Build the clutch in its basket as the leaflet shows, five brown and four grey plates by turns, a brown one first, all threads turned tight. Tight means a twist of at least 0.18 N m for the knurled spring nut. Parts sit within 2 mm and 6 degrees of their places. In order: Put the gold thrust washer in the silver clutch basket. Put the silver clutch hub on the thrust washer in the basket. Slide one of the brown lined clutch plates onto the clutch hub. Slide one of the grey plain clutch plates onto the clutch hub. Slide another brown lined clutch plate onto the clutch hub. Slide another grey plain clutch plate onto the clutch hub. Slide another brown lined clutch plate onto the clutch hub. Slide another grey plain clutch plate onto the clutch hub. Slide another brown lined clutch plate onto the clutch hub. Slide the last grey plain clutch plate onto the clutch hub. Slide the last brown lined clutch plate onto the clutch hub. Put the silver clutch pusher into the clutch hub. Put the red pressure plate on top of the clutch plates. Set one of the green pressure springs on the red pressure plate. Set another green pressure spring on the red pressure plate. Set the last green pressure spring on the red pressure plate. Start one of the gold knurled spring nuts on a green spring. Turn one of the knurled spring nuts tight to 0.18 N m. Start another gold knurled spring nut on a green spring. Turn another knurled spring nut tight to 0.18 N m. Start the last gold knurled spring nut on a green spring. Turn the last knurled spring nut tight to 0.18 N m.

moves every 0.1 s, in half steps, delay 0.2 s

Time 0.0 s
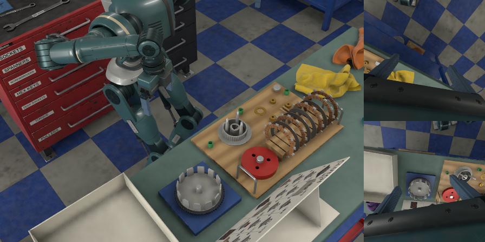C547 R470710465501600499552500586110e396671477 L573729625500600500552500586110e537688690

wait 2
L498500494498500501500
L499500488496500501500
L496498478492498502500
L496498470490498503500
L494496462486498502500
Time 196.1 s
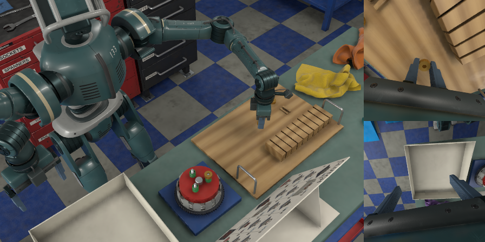C547 R398710388501600499568500573110e329671415 L553777492501600501494501400024e524718561

L427470429501468502500
L427470431501468502500
L427470431500470500500
L429470428500470500500e495488435
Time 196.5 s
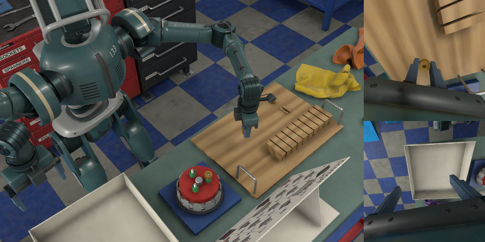C547 R398710388501600499568500573110e329671415 L537770477500600501517501401024e524717550

L429468430500470500500e492486432
L427468431498470501500e488488433
L427468429498470501500e483490430
L429470428500470500500e478488427
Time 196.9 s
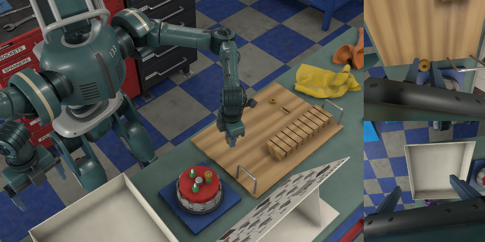C547 R398710388501600499568500573110e329671415 L522764462500600501538500408024e523714536

L429472430501470502500e473486424
L427470431500470500500e468480422
L427468429500468500500
L430472432500470500500
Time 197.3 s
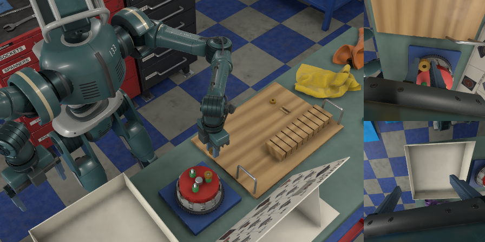C547 R398710388501600499568500573110e329671415 L506757446500600500558500418024e517711519

L443486443498476501500
L458508462498476501500
L480512479498444501500
L494506493500408500500
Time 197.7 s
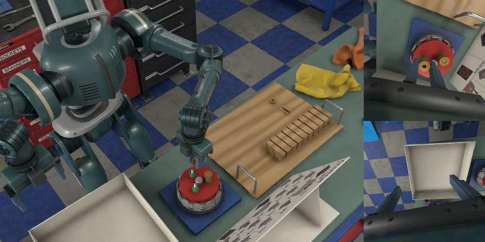C547 R398710388501600499568500573110e329671415 L494755434500600500573500432024e509710506

L500500500500392500500e499498498
L501500502500388500500
L500500500500388500500
L500500500501388502500
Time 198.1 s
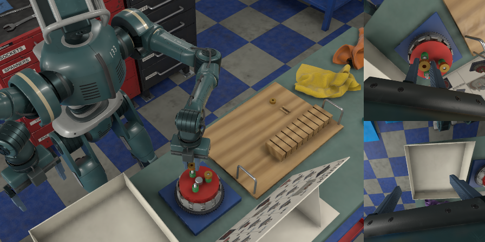C547 R398710388501600499568500573110e329671415 L493755433500600500600500509024e508710505

L500498500501386502500
L500500500500386500500e499500498
L500500500502388499500
L500500500500386500500
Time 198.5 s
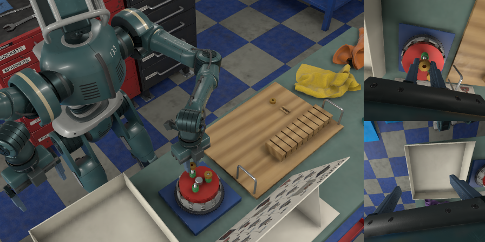C547 R398710388501600499568500573110e329671415 L493755433500600500568500573024e508712505

L500500500500386500500
L500500500500394500500e499500498
L498500501500434500500
L500500500500474500500
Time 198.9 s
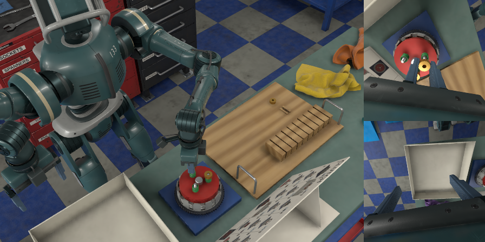C547 R398710388501600499568500573110e329671415 L493755433500600500494500600024e508712505

hold
hold
L500510500
L501518502
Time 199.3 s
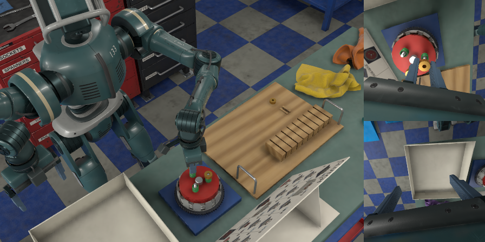C547 R398710388501600499568500573110e329671415 L493755433500600500482500598024e508712505

L501524502
L500522500
L500514500
L500504500
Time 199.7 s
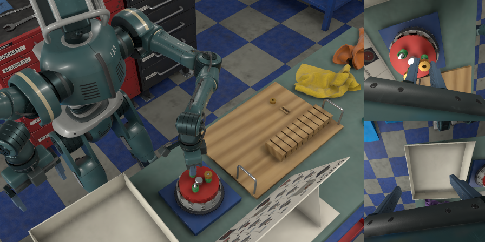C547 R398710388501600499568500573110e329671415 L493760433500600500483500598024e508715505

hold
hold
L500502500500544500500
L500502500500590500500
L500502500500610500500
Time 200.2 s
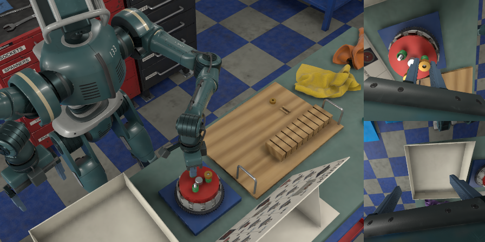C547 R398710388501600499568500573110e329671415 L493760433500600500495500600024e508715505

L500502500500610500500e503488503
L500502500500610500500
L500502500500610500500
L500502500500610500500
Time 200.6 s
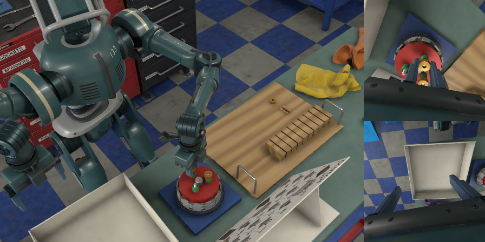C547 R398711388501600499568500573110e329672415 L493760433500600500569500573024e508713506

L500502500500612500500
L500502500500612500500e500496500
L500502500500610500500
L500502500500610500500
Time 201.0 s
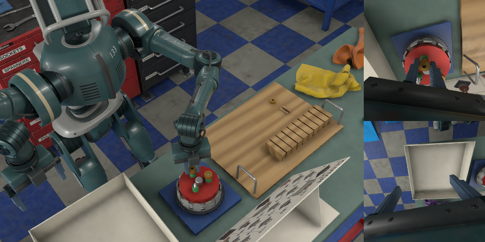C547 R398710388501600499568500573110e329671415 L493760433500600500600500500024e508713506

L500502500500610500500e503492503
L500502500500612500500
L500502500500610500500
L500502500500610500500
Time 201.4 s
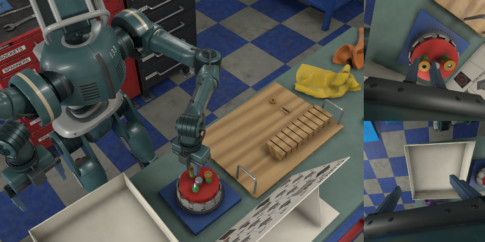C547 R398711388501600499568500573110e330672415 L493760433501600500569500427024e509712506

L500502500500612500500e500494500
L500502500501610502500
L500502500501610502500
L500502500500610500500
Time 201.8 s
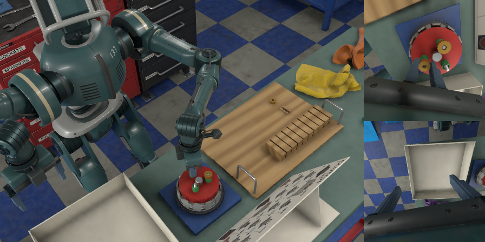C547 R398710388501600499568500573110e329671415 L493760433500600500485500401024e509711506

L500502500500612500500e499498498
L500502500500612500500
L500502500500610500500
Re501500502 L500502500500610500500e501494502
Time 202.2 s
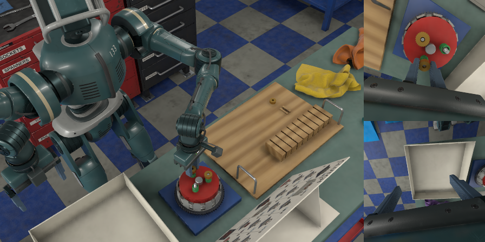C547 R398710388501600499568500573110e329671415 L493760433500600500417500443024e509711506

L500502500500604500511
L500502500500566500500
hold
hold
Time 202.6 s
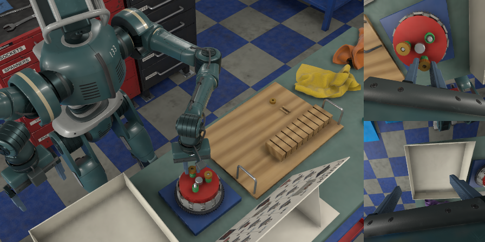C547 R398710388501600499568500573110e329671415 L493761433500600501400500499035e509710506

L500500500500492500500
L500500500500454500500
L500500500500414500500
L500498500500394500500e499500498
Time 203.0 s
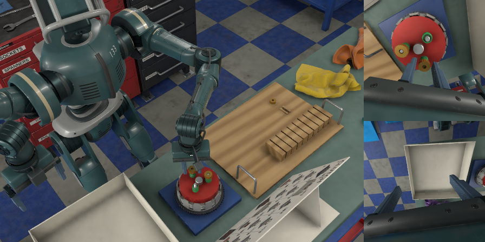C547 R398710388501600499568500573110e329671415 L493761433500600500401500486035e509711506

L500498500500390500500
L500498500500388500500
L500500500500388500500e499500498
L500500500500388500500
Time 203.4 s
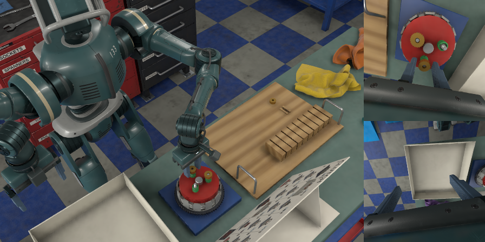C547 R398710388501600499568500573110e329671415 L493761433500600500449500414035e509711506

L500500500500390500500
L500500500500390500500
L500500500500390500500e499500498
L500500500500388500500
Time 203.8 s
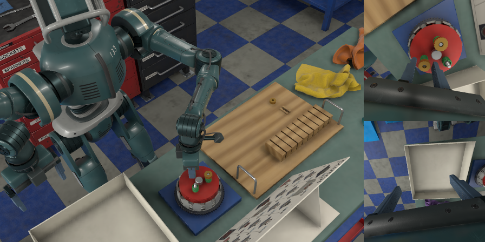C547 R398710388501600499568500573110e329671415 L493760433500600500518500402035e509712506

L500500500500388500500
L500502500500390500500e499502498
L500500500500390500500
L500498500500390500500
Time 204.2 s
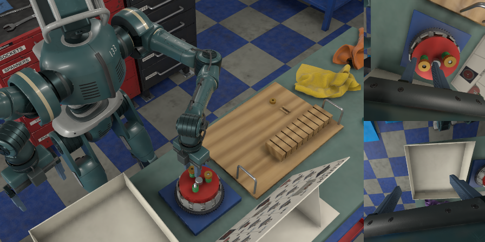C547 R398711388501600499568500573110e329671415 L493761433500600500584500446035e509712506

L500500500501388502500
L500500500501388502500e499500498
L500500500500388500500
L500498500502390499500
